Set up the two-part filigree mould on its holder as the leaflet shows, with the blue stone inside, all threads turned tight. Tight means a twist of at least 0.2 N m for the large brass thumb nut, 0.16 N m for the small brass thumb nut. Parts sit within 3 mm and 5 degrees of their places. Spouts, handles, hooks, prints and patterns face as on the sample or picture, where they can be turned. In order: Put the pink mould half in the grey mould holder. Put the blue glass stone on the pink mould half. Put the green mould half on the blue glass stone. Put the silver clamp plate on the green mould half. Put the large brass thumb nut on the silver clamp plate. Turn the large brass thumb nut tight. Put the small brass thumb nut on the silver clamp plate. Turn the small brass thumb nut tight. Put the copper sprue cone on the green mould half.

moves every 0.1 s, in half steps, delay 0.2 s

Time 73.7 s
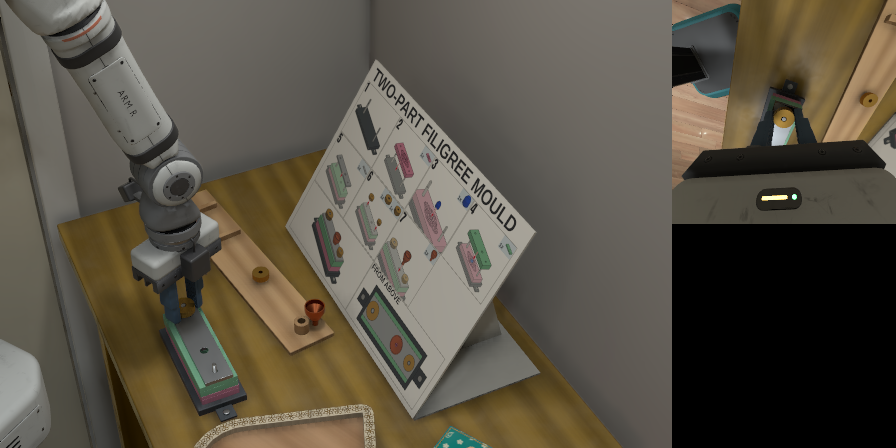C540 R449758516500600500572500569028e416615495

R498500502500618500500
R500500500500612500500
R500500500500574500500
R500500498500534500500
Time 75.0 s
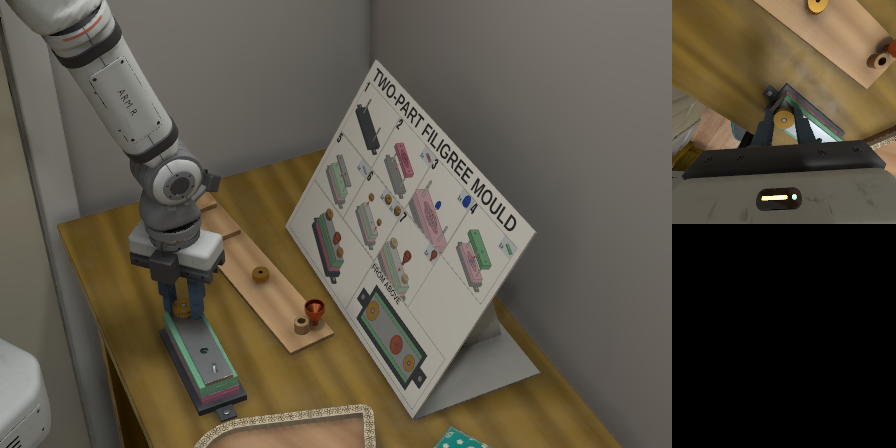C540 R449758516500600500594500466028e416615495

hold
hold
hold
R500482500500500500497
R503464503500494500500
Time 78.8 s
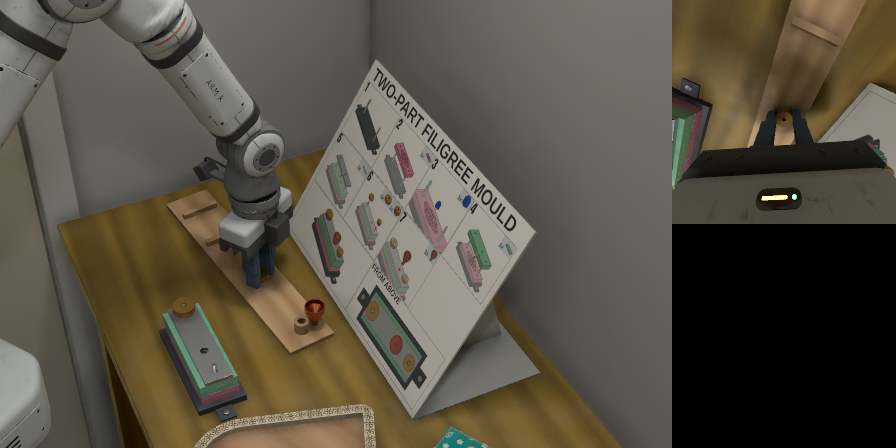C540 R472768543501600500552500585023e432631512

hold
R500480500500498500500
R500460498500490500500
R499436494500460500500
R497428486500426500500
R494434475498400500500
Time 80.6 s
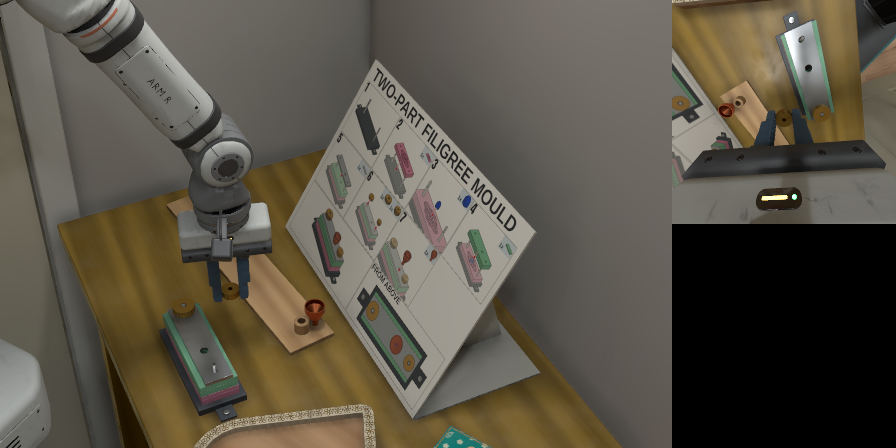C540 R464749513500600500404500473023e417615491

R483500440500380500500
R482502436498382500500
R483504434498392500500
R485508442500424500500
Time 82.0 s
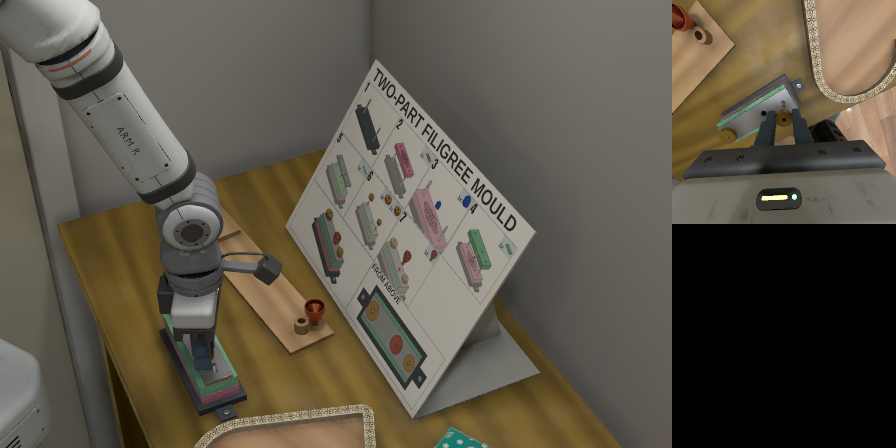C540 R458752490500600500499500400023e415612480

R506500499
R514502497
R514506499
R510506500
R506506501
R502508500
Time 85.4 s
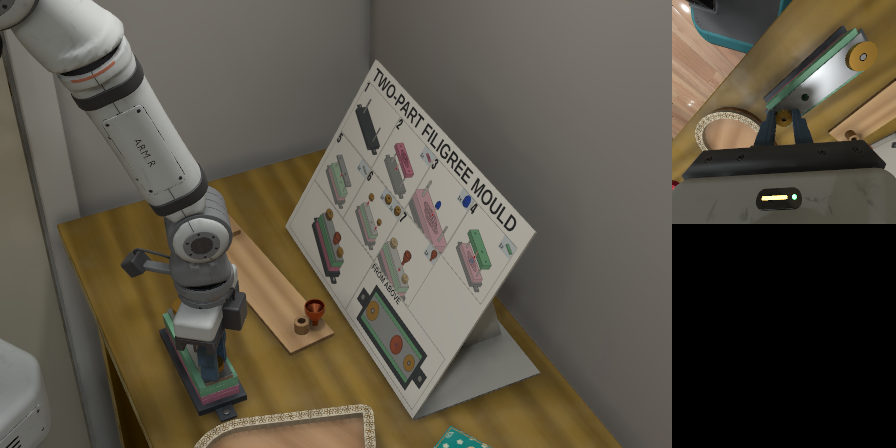C540 R461757490500600499530500595022e421615481

R498500502500616500500
R498500502500614500500
R498500500502616500500
R498500500502616500500
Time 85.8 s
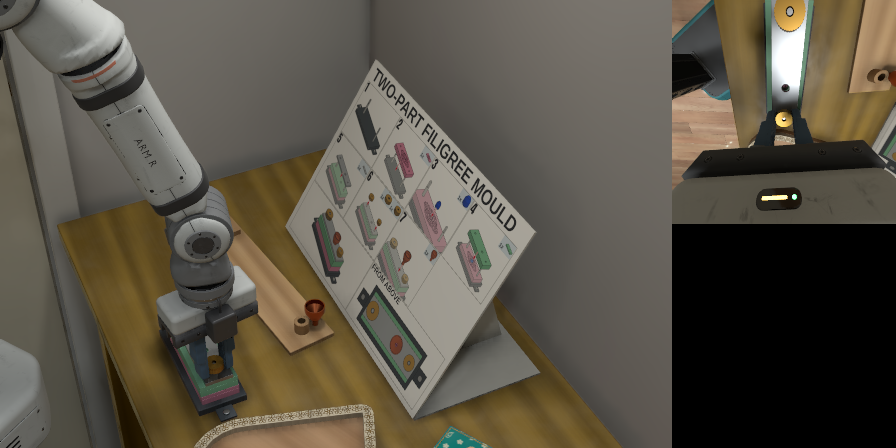C540 R461757490500600499589500546022e421615481

R500500500500616500500
R500500500500616500500
R500500500500616498500
R500500500500614498500
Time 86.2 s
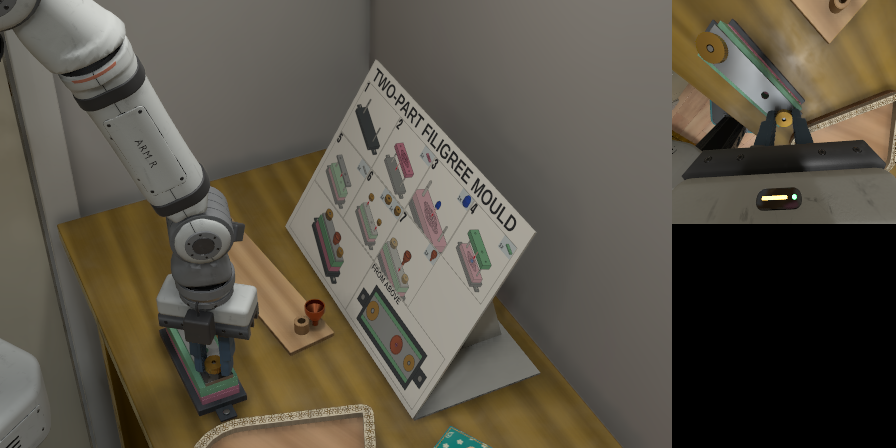C540 R461757490500600500595500469022e421615481

R500500500500606500500
R500500500500570500500
R500500500500530500510
R500500500500506500508
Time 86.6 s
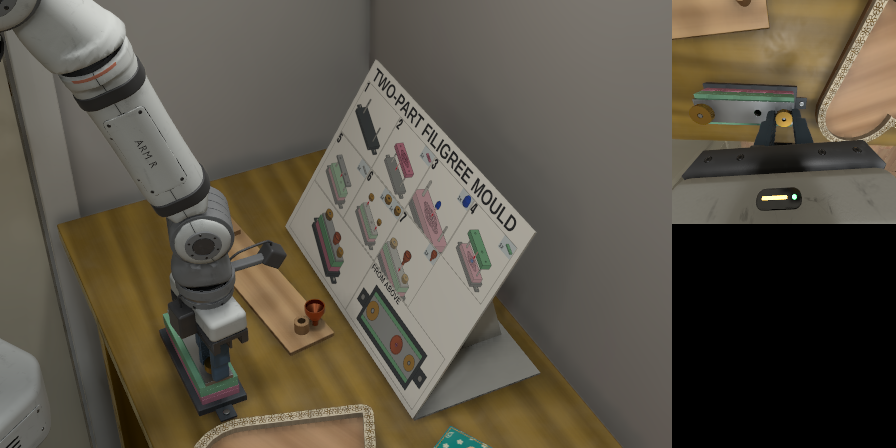C540 R461757490499600500546500411022e422615481

hold
hold
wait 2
R500500500500454500500
R498498500500408500500
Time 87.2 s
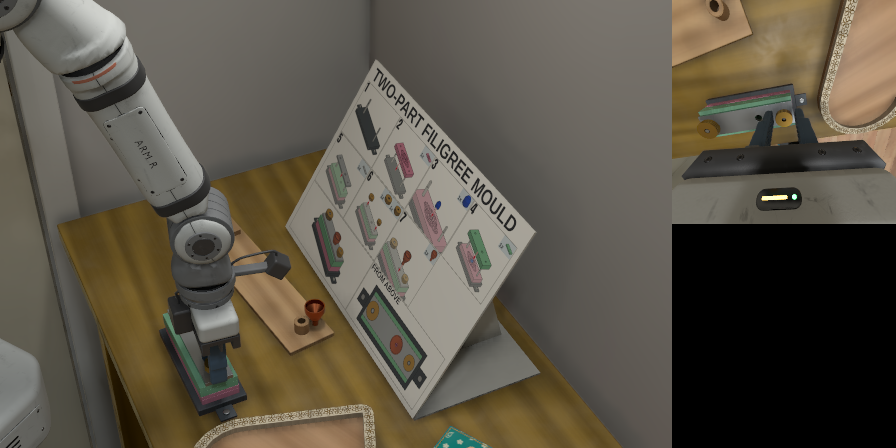C540 R461757490499600500534500406030e422615481

R498498500500380500500
R500500500500380500500
R500500500500380500500
R500500502500380500500
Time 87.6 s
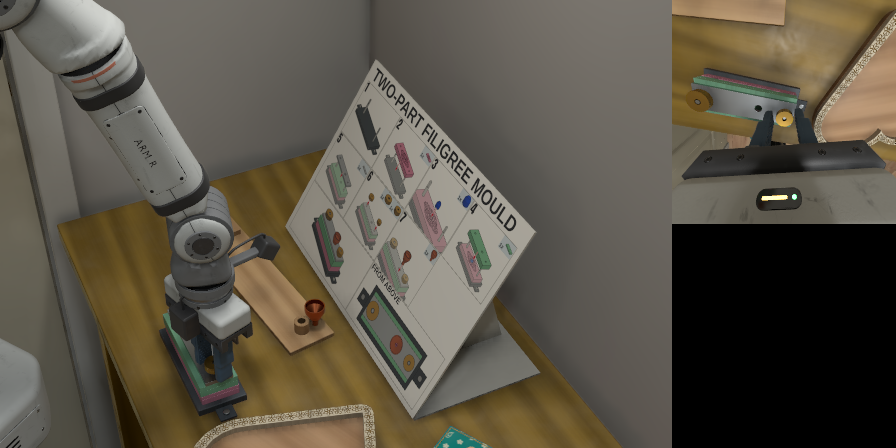C540 R461757490500600500575500434030e421615481

R498498500500378500500
R500500500500378500500
R500500500500378500500
R500500500500380500500
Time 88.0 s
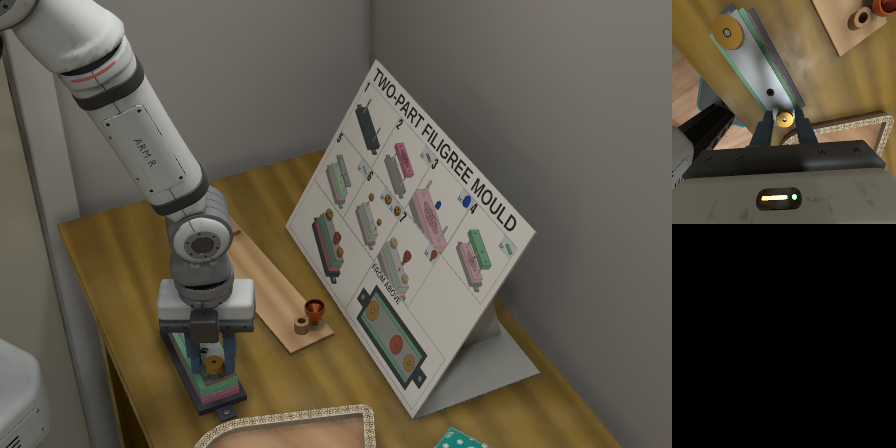C540 R461757490500600500599500511030e421615481

R500498500498380500500
R500498500498380500500
R500500500500378500500
R500500500500380500500
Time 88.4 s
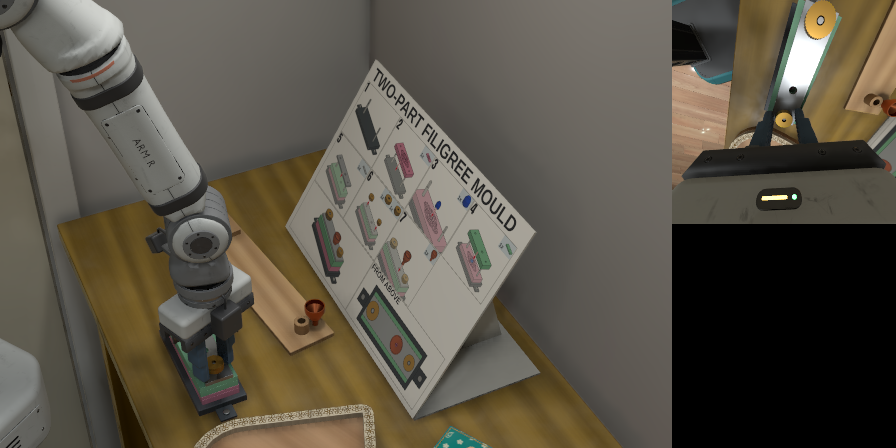C540 R461757490500600500559500581030e421615481

R500500498500380500500
R500500500498380500500
R500500500498378500500
R500500500500378500500
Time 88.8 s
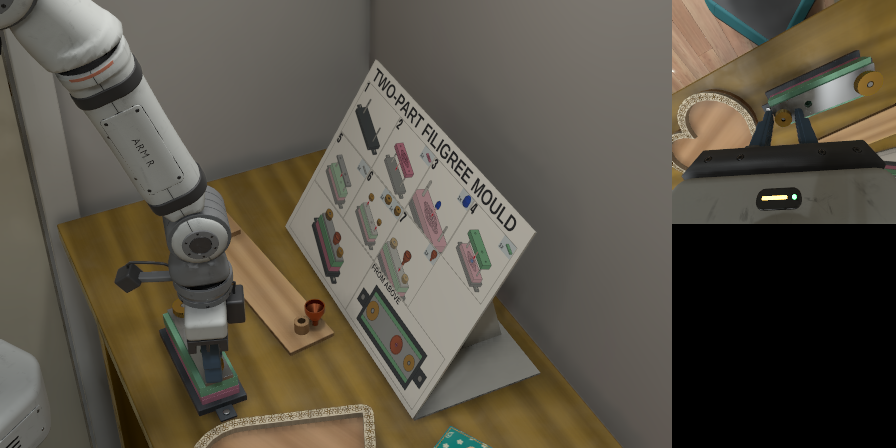C540 R461757490501600500480500598030e421615481

R500498500500380502500
R500498498500380500500
R500500500498380500500
R500500500500378500500
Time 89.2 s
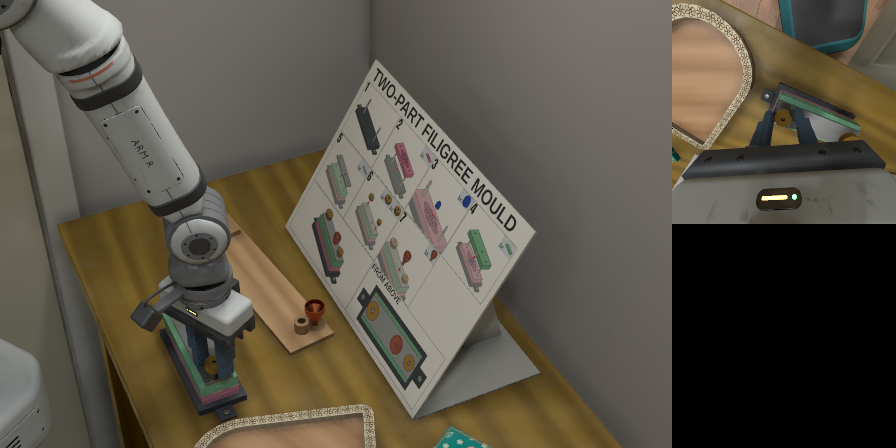C540 R461757490500600500414500551030e421615481

R500500500500378500500
R500498500500380500500
R500500500498380500500
R500500500500380500500
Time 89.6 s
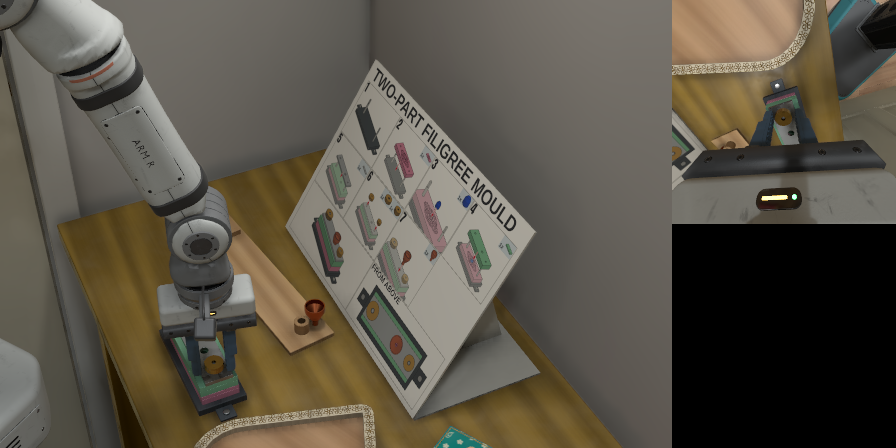C540 R461757490500600501405500470030e421615481

R500500500500378500500
R500498500500386500500
R500498500500426500500
R500500500500470500500
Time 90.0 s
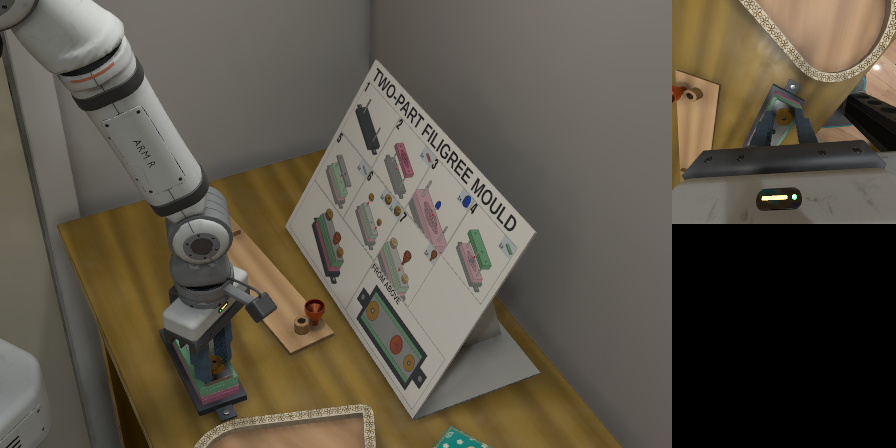C540 R461757490500600500457500409030e421615481

R500500500500494500500
R500500500500500500469
hold
hold
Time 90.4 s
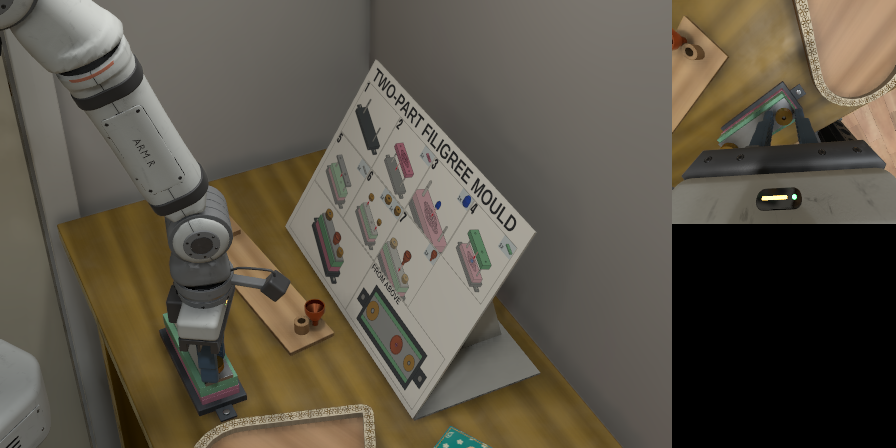C540 R461757490500600500490500401030e421615481

hold
hold
hold
hold
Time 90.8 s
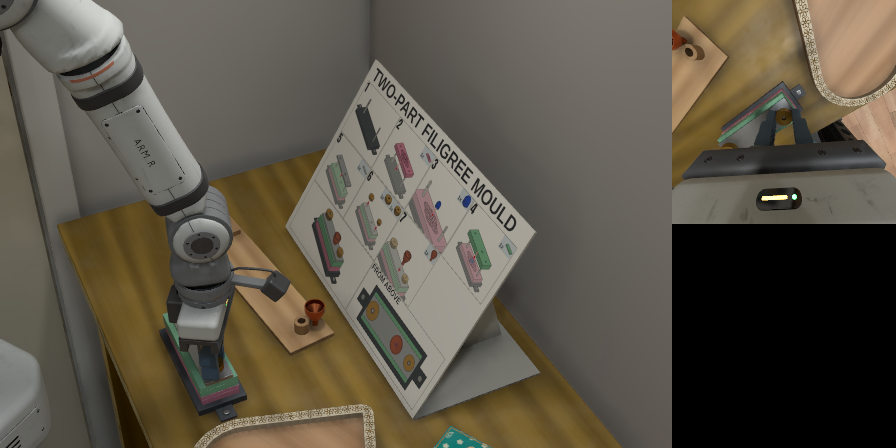C540 R461757490500600500489500401022e421615481

hold
R500500500500546500500
R500500500500592500500
R500500500500618500500
R500500500500620500500
R500500500500622500500
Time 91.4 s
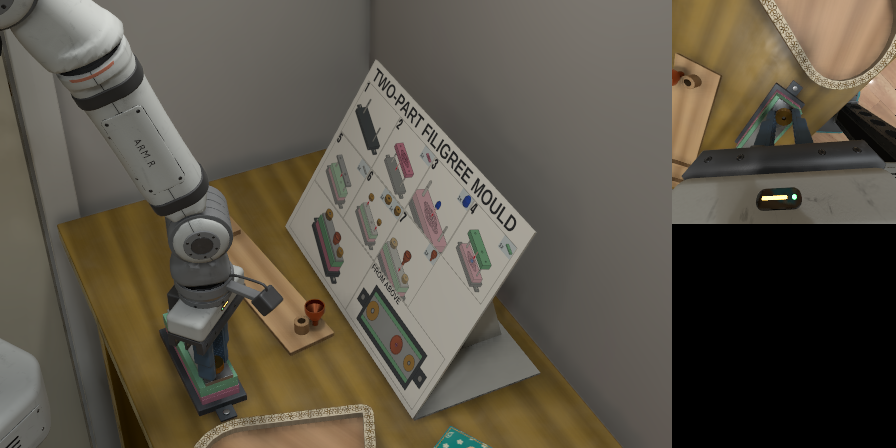C540 R461757490500600500452500412022e421615481

R500500500500622500500
R500500500500620498500
R500500498500620498500
R498500498500620498500
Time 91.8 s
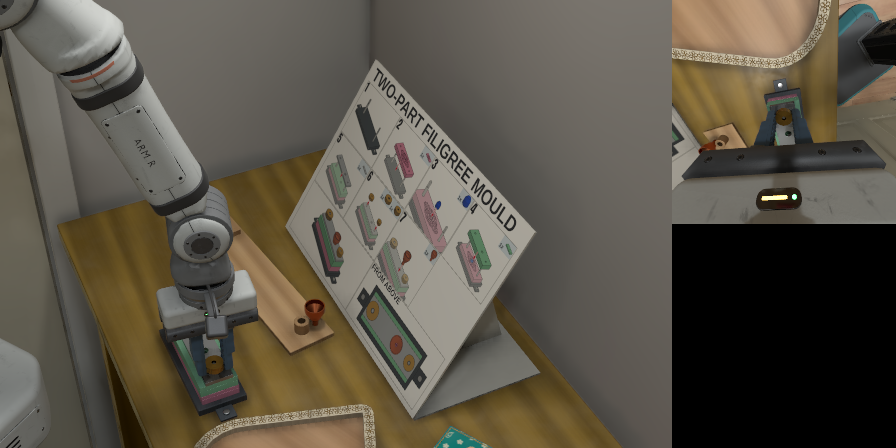C540 R461757490500600500403500477022e421615481

R498500498500622500500
R498500498500622500500
R498500498500622500500
R498500498500620500500
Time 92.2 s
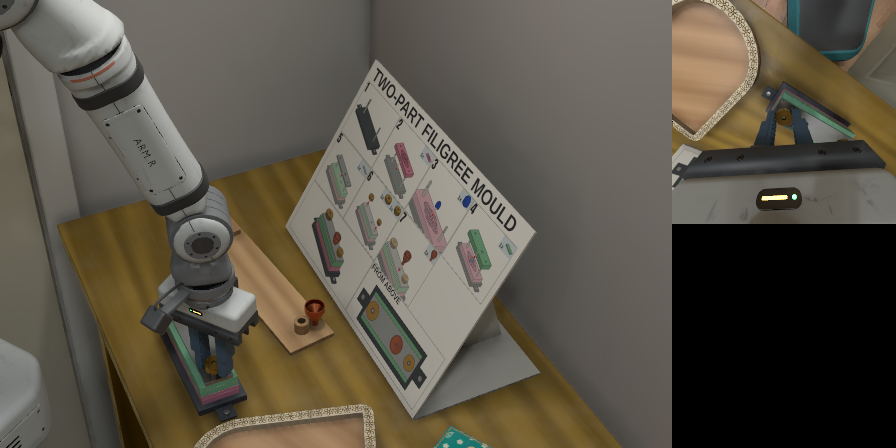C540 R461757490500600500417500556022e421615481

R498500498500620498500
R496500501500620498500
R496500501500620500500
R496500501500620500500
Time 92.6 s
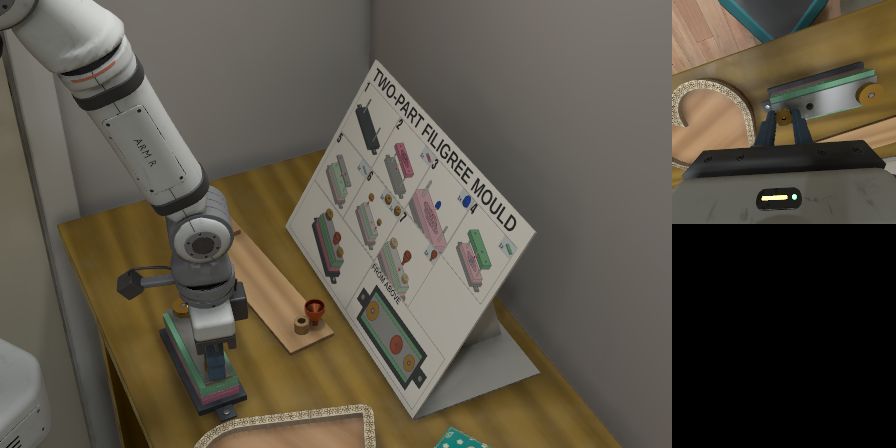C540 R461757490501600500486500599022e421615481

R496500501500622500500
R496500501502622500500
R496500501502622500500
R497500503502620500500
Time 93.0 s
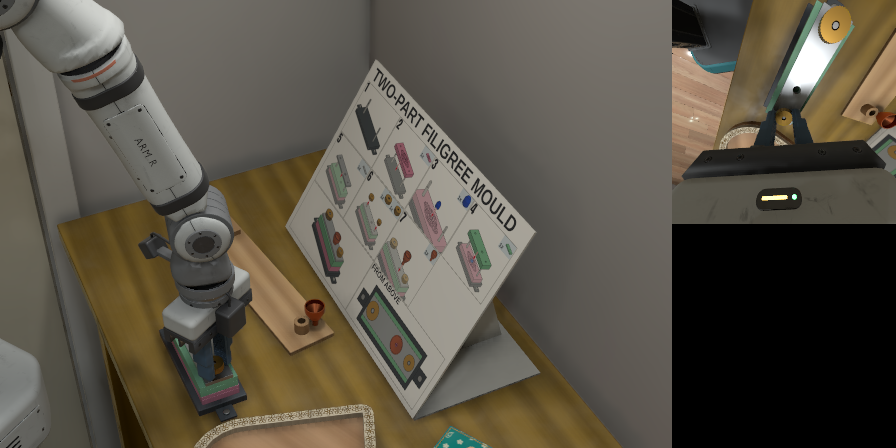C540 R461757490500600499564501577022e421615481

R497500503502620500500
R498500502502620500500
R498500502502622498500
R498500502502622498500
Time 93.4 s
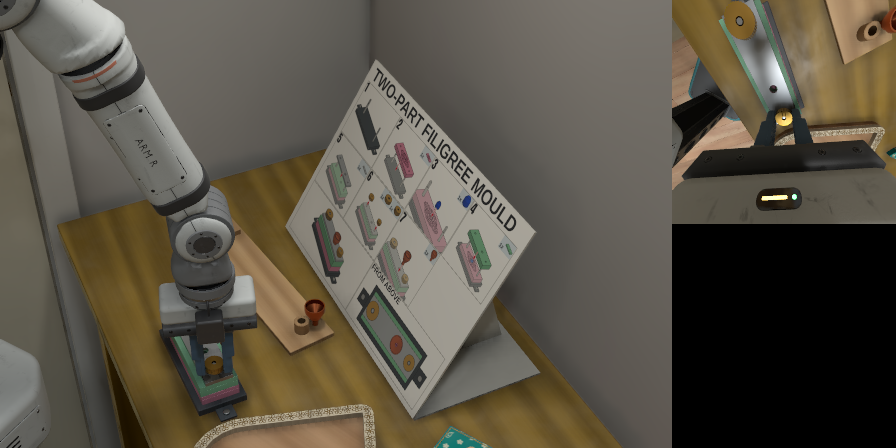C540 R461757490499600499600501504022e421615481

R498500502500622498500
R498500502500620498500
R498502502500612498500
R500500502500574498500
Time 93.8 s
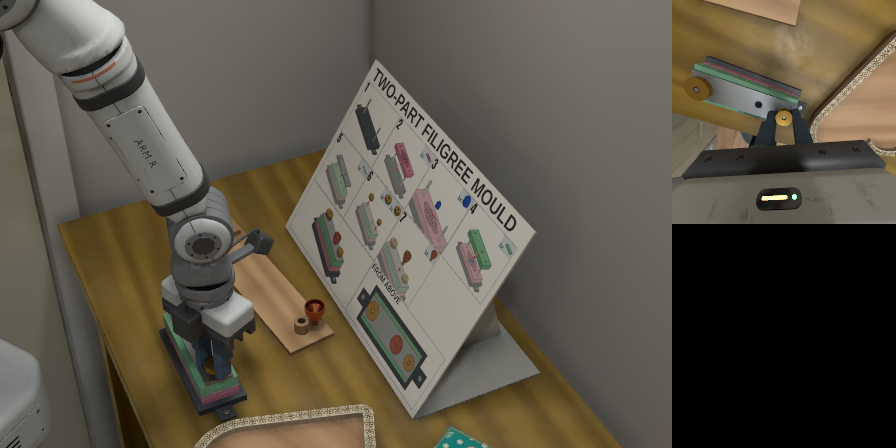C540 R461757490499600500570500429022e421615481

R500500502500532500510
R500500502500506500508
hold
hold
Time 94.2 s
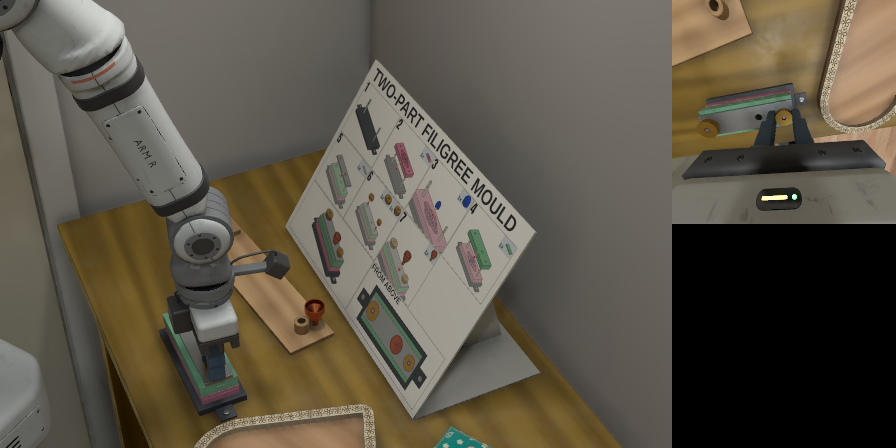C540 R461757490499600500533500406022e421615481

hold
hold
R500500500500454500500
R500500500500408500500
R500500500500380500500
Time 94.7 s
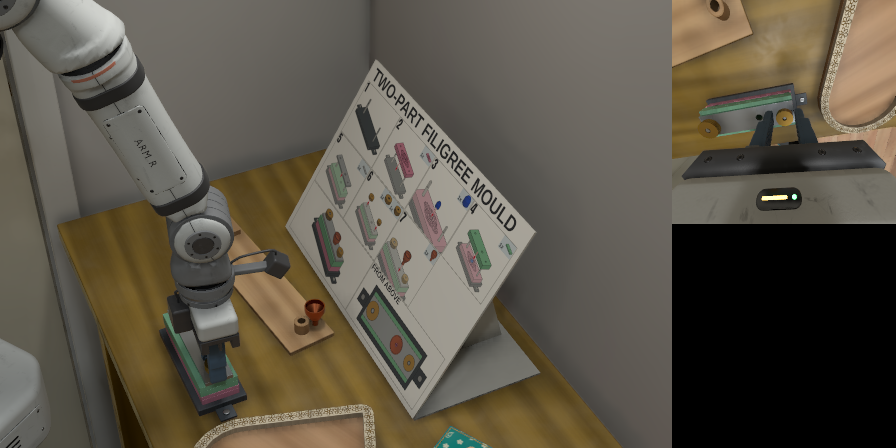C540 R461757490499600500535500406030e421615481

R500500498500380500500
R500500498500380500500
R500500500500380500500
R500500500500378500500
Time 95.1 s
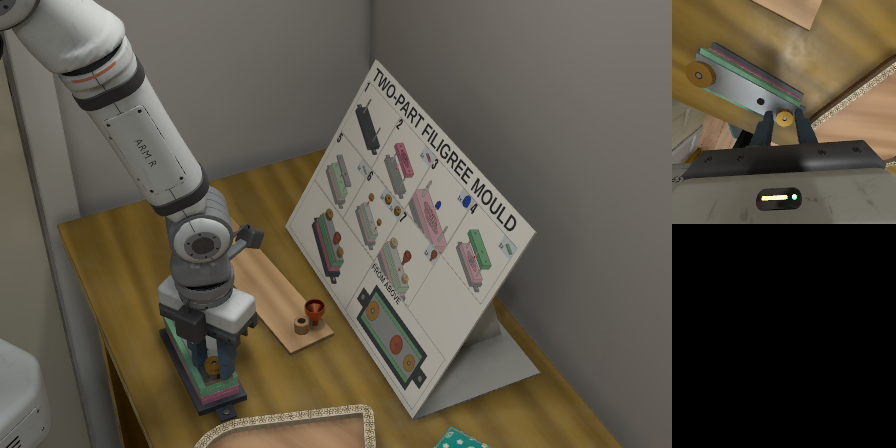C540 R461757490500600500591500459030e421615481

R500500500500378500500
R500500500500380500500
R500500500500380500500
R500500500498380500500
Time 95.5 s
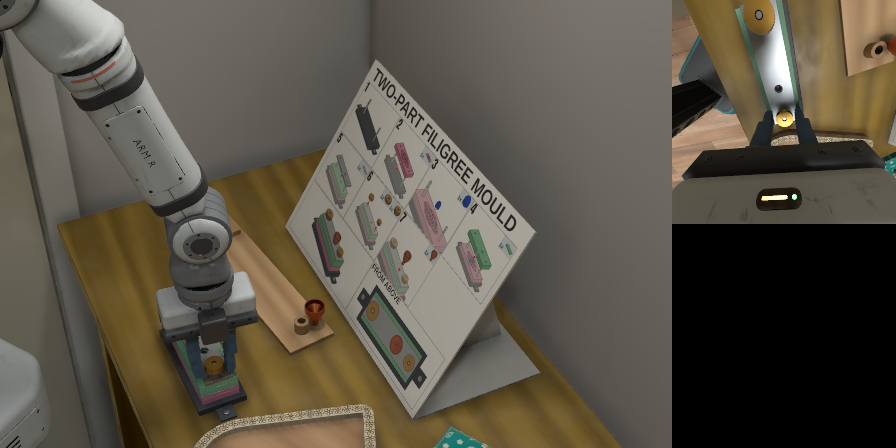C540 R461757490500600500591500541030e421615481

R500498500498378500500
R500498500500378500500
R500500500500380500500
R500500498500380500500
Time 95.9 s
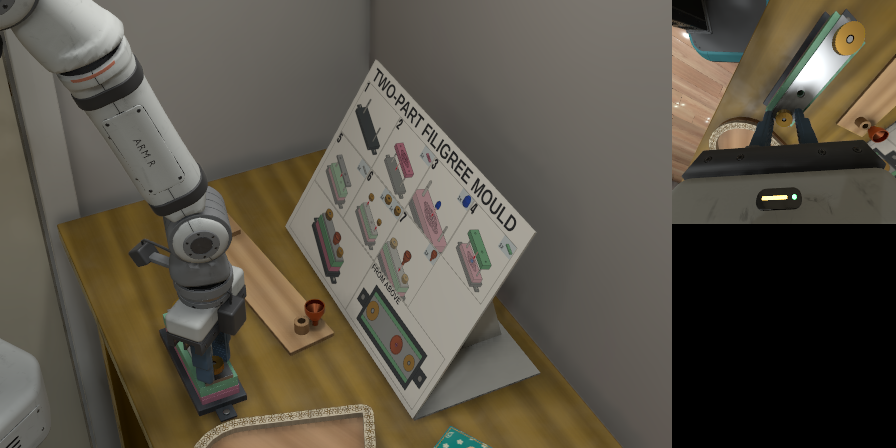C540 R461757490501600499531500595030e421615481

R500500500498380500500
R500500500498378500500
R500500500500378500500
R500500500500380500500
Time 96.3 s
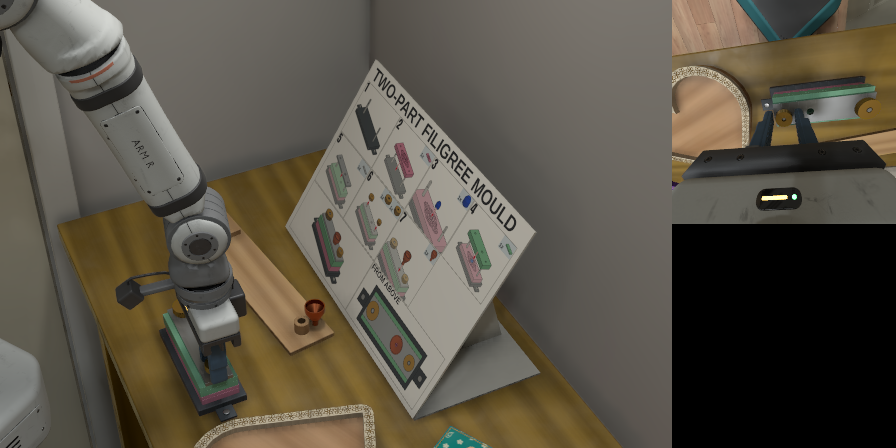C540 R461757490501600500451500587030e421615481

R500500500500380500500
R498500500498380500500
R500500500498378500500
R500498500500378500500
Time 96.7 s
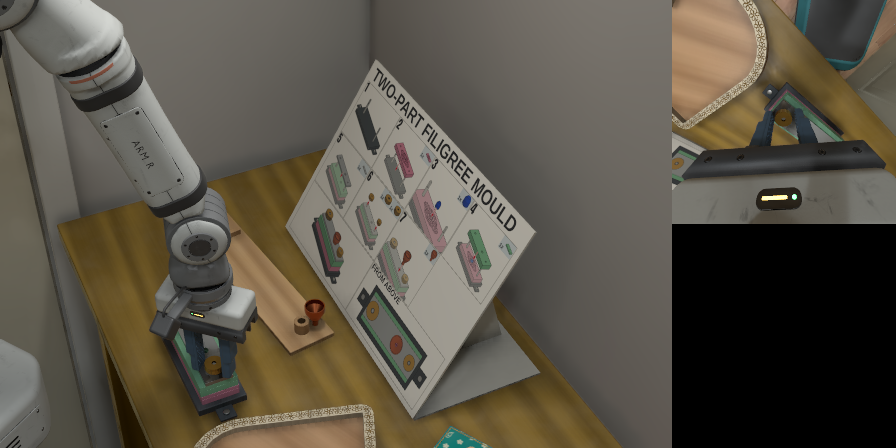C540 R461757490501600501403500522030e421615481

R500498500500380500500
R500500500500380500500
R500500500500380500500
R500500500500378500500
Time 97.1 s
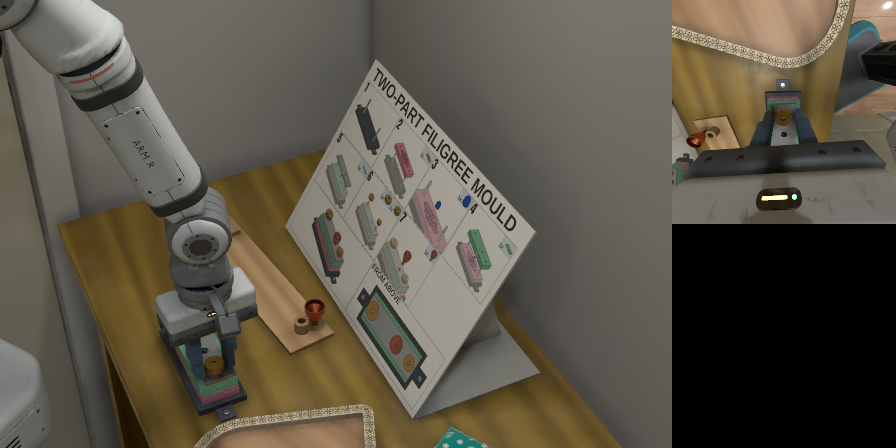C540 R461757490500600500418500443030e421615481

R500500500500386500500
R500500500500426500500
R500500500500470500500
hold
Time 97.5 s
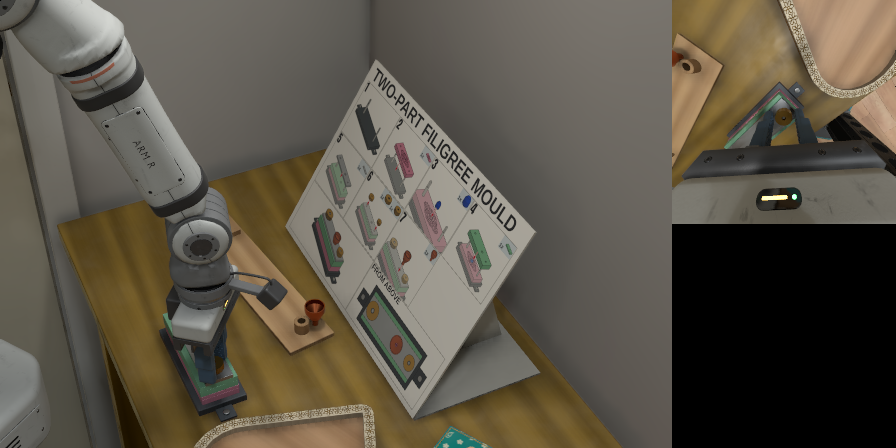C540 R461757490500600500483500401030e421615481

R500500500500500500470
hold
hold
hold
hold
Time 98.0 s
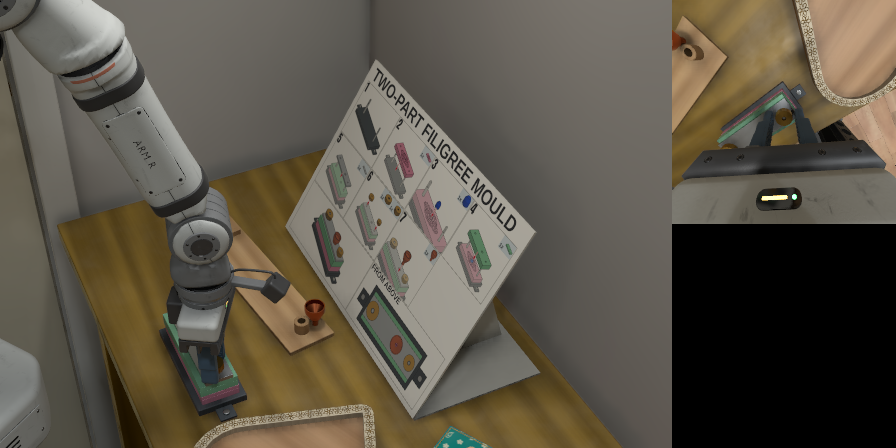C540 R461757490500600500489500401030e421615481

hold
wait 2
R500498500500546500500
R500500500500592500500
R500500500500618500500
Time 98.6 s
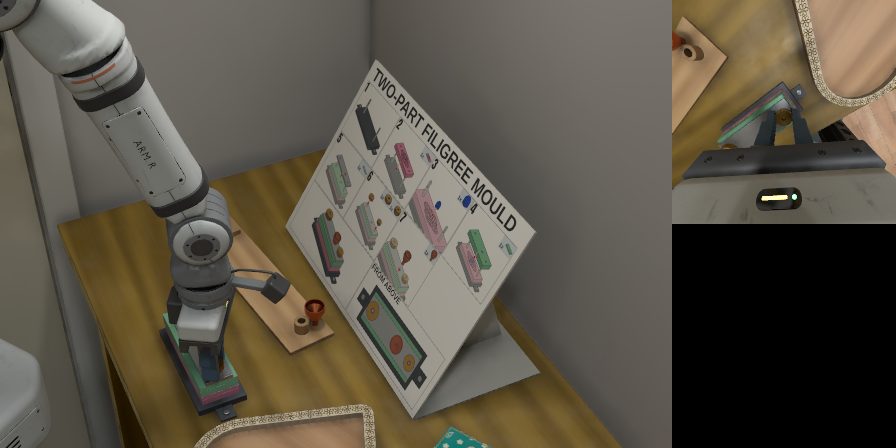C540 R461757490500600500489500401022e421615481

R500500500500620500500
R500500500500620500500
R500500498500620500500
R500500498500622500500
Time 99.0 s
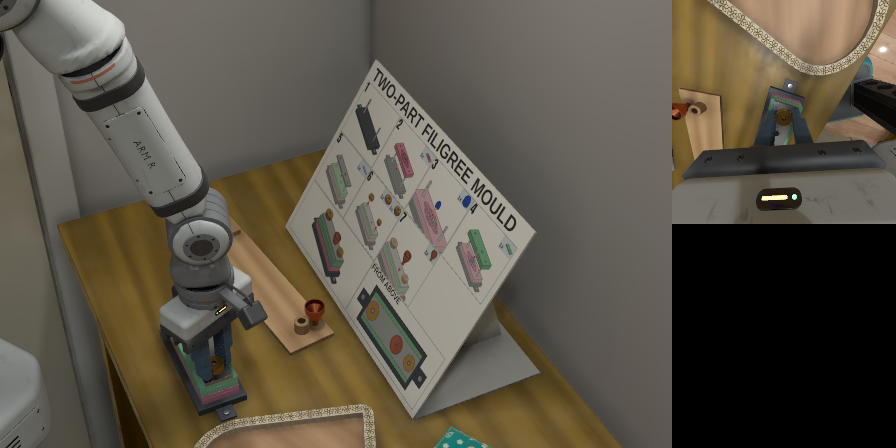C540 R461757490500600501427500432022e421615481

R500500498500622500500
R498500498500622500500
R498500498500620500500
R498500498500620500500
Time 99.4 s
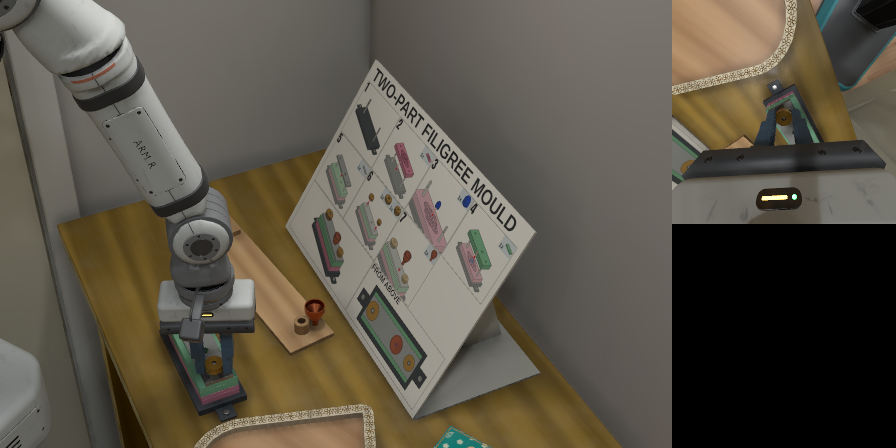C540 R461757490500600500400500508022e421615481

R498500498500620500500
R498500498500622500500
R496500499500622500500
R496500499500622500500
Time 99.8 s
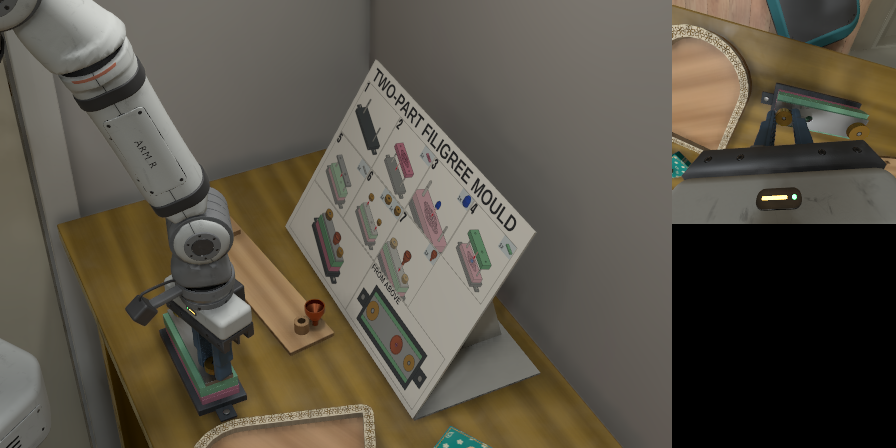C540 R461757490500600500439500579022e421615481

R496500499500620500500
R496500501500620500500
R496500501500622500500
R496500501500622500500
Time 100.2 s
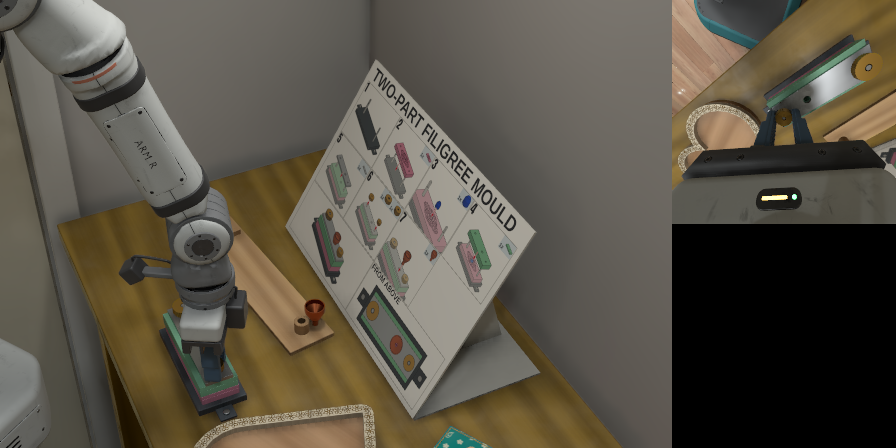C540 R461757490500600500518500598022e421615481

R496500501500620500500
R496500501500620500500
R496500501500620500500
R497500503500622500500
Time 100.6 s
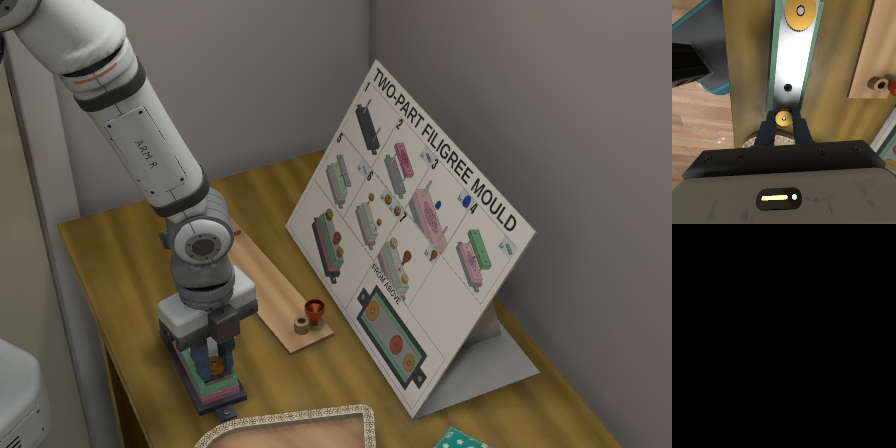C540 R461757490500600499585500553022e422615481

R498500502500622500500
R498500502500622500500
R498500502500620500500
R498500502502620500500
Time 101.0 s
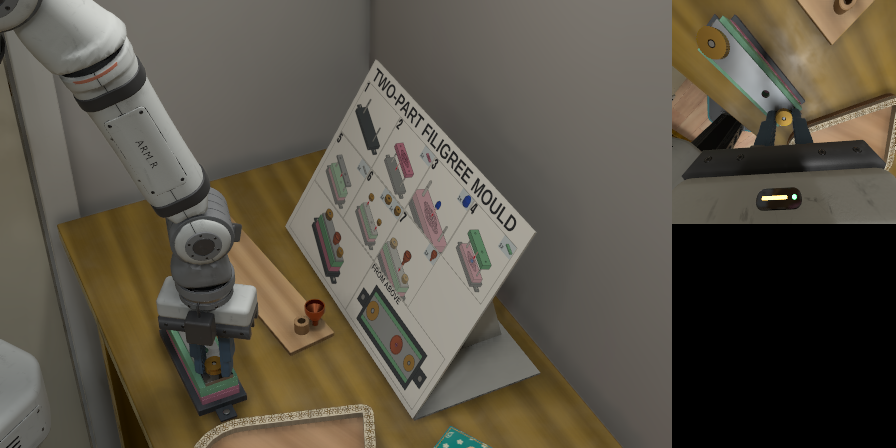C540 R461758490500600499596500473022e422615481

R498500502502612498500
R500500502500574500500
R500500500500532500510
R500500500500506500508
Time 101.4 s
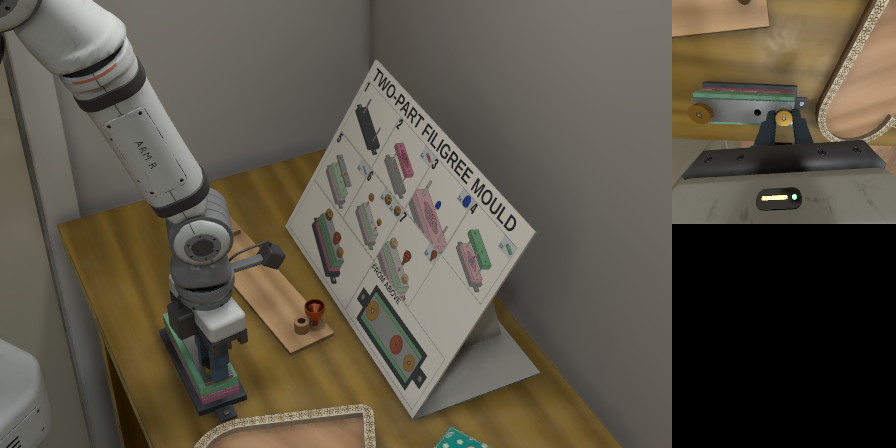C540 R461758490500600500546500411022e422615481

hold
R500500500500500500500
hold
hold
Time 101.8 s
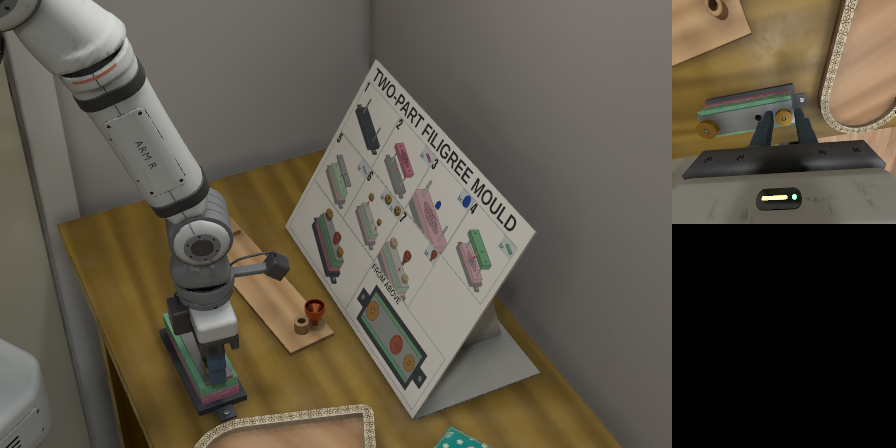C540 R461758490500600500533500406030e422615481

R500500500500454500500
R500500500500408500500
R500500500500380500500
R500500500500380500500
R500500502500380500500
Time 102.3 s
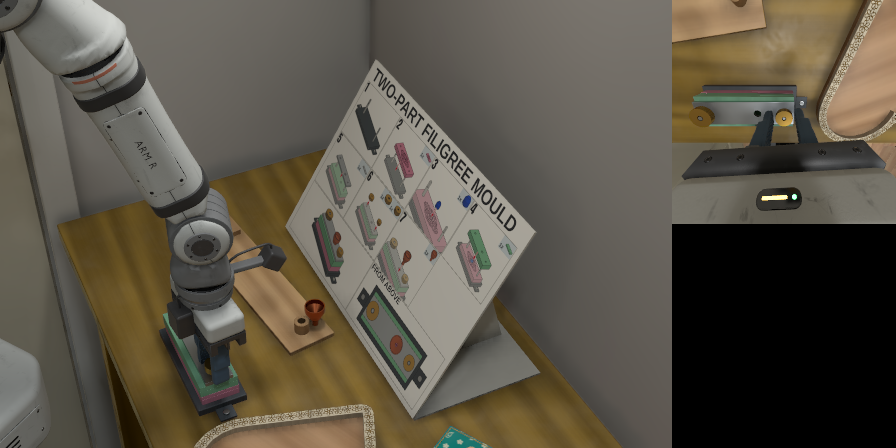C540 R461758490500600500559500419030e422615481

R500498502500380500500
R500498500500378500500
R500500500500378500500
R500500500500378500500
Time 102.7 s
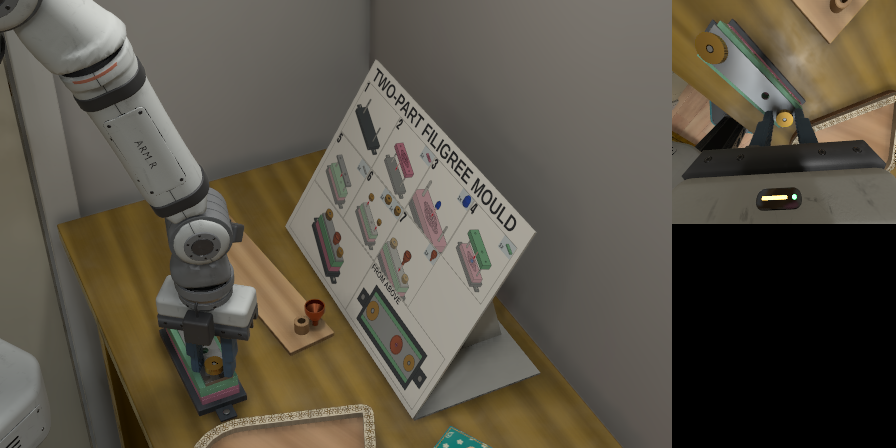C540 R461758490500600500599500489030e422615481

R500500500500380500500
R500500500500380500500
R500500500498380500500
R500500500498378500500
